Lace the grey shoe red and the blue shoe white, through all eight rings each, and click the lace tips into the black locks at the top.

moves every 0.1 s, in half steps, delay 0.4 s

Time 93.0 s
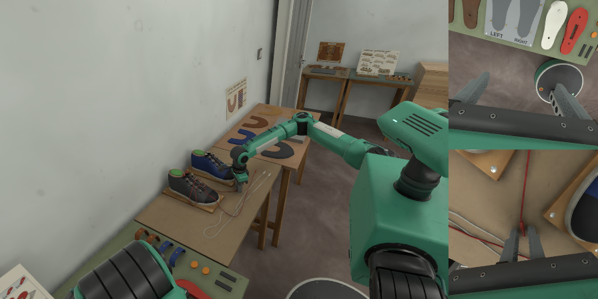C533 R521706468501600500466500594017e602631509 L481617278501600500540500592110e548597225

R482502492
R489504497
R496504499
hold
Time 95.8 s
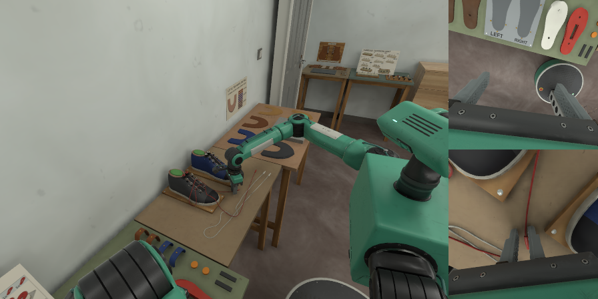C533 R515706465501600500466500594017e596632505 L481617278501600500540500592110e548597225

hold
hold
hold
hold
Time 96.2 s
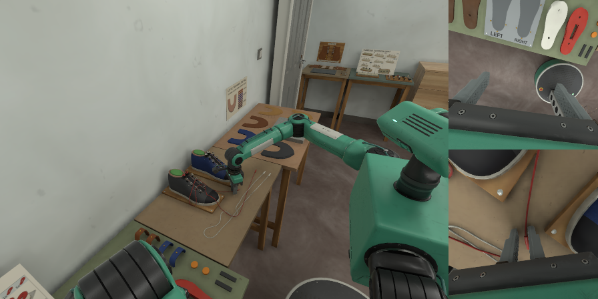C533 R515706465501600500466500594017e596632505 L481617278501600500540500592110e548597225

hold
hold
hold
hold
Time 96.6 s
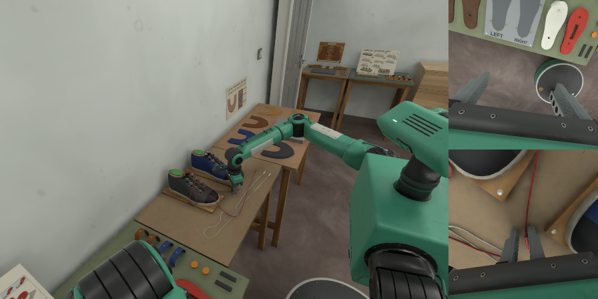C533 R515706465501600500466500594017e596632505 L481617278501600500540500592110e548597225

R502498501500500502484
hold
hold
hold
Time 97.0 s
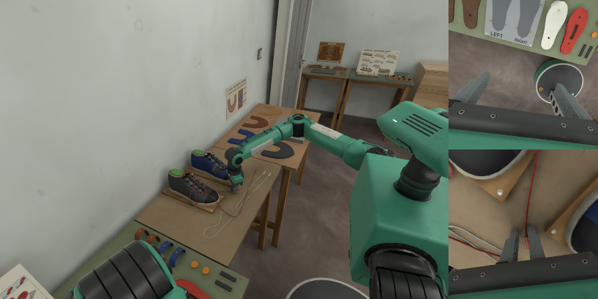C533 R515706465501600500466500594017e596632505 L481617278501600500540500592110e548597225

hold
R504486501
R511468503
R534458514498510500500
R562458526498524499500
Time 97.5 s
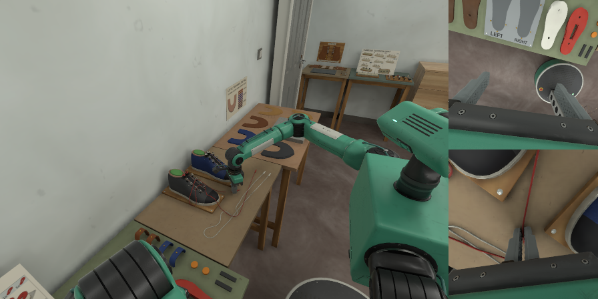C533 R515706465500600500466500594006e596631506 L481617278501600500540500592110e548597225

R590464537500536498500e579480536
R606472546500544500500e600482539
R615478549500548500500
R617480549500550498500
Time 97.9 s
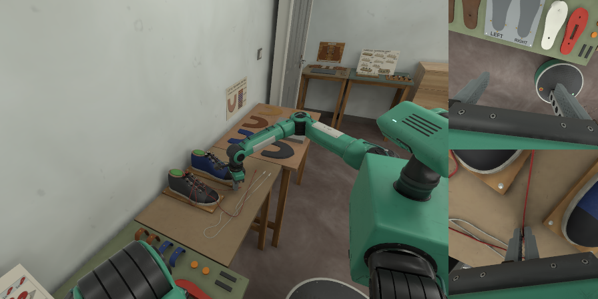C533 R520699467500600500471500596006e604628510 L481617278501600500540500592110e548597225

R613480546500548498500
R602478545500546498500
R555474532498546500500
R494466516497546503500
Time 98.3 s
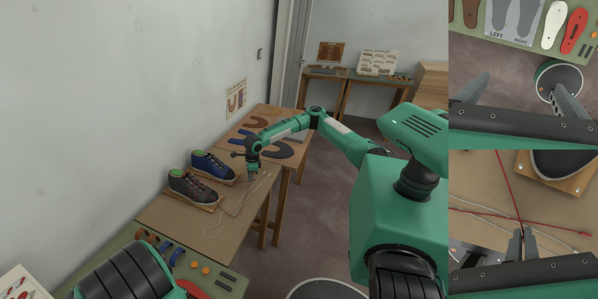C533 R542694477500600500504500600006e628626518 L481617278501600500540500592110e548597225

R439460503497544505500e458480498
R407456492496542507500e426472492
R394454487496540509500
R393456485497540511500
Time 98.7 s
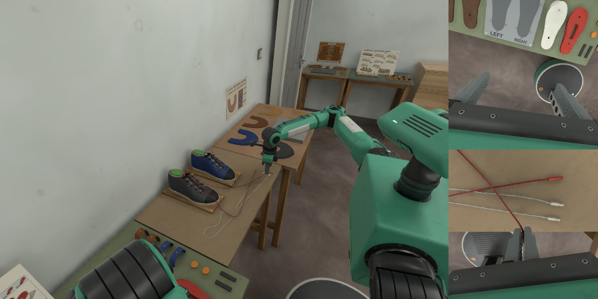C533 R558688484499600499538501592006e643626519 L482616278500600500540500592110e548597225

R395456485497540511500
R395456485496540509500
R393456485496540509500
R395458483497540511500e417478465
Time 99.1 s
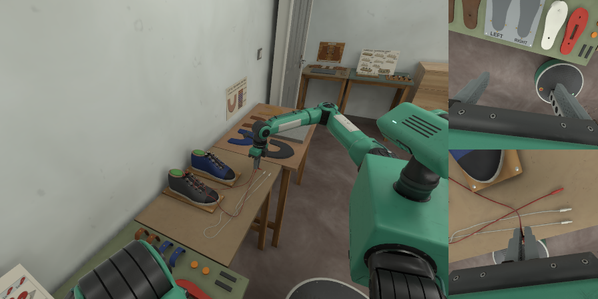C533 R538679483493600498565506576006e626621517 L481617278501600500540500592110e548597225

R397460485499540513500e416476459
R397460485499542513500e423480457
R402468485500546516500e427486456
R404478487504552524500e434488457
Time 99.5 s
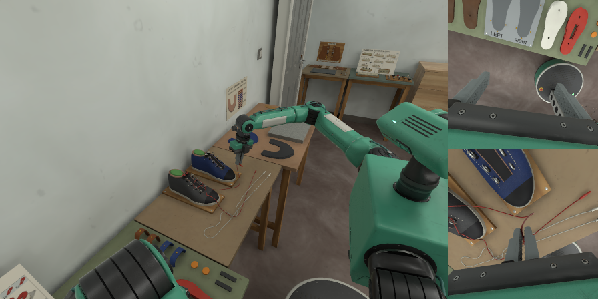C533 R514670480486599498584513553006e608617510 L481617278501600500540500592110e548597225

R413494489510556531500e447490462
R428506491515558533500
R439518486519558534500
R447524478521558534500
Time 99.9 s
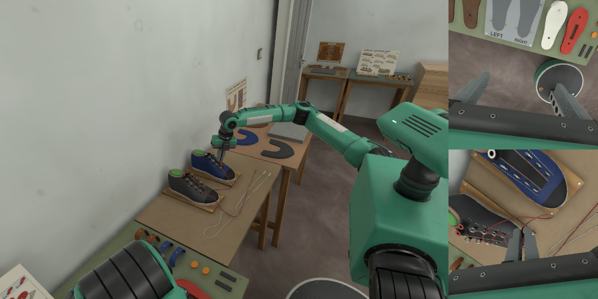C533 R492663476476597504595522522006e592613501 L481617278501600500540500592110e548597225

R455526470521552528500
R463526466520546522500
R474524469519538518500
R481518474516530515500e450510442
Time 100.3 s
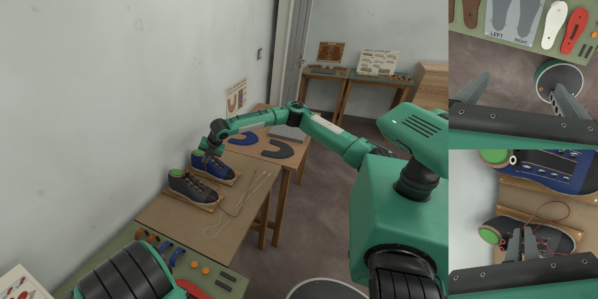C533 R476665473461587529588545485006e581612492 L481617278501600500540500592110e548597225

R490510484511518510500e467504459
R499502494
hold
hold
